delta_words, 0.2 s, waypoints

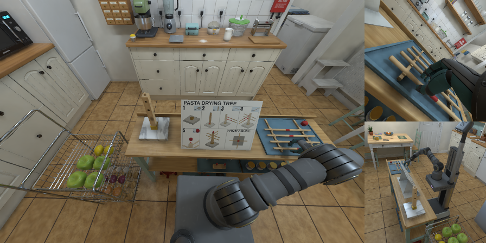R 631 645 318, 0 97 26, 3 -25 97, 18, tips 13 24 105, 17 56 105, 3 55 105. Base. Camera 687, 0 78 62, 100 0 0

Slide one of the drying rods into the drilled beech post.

R right 1 down 10 away 3 tipaway 0 close 3t500499500i500499500m500499500 B500500500
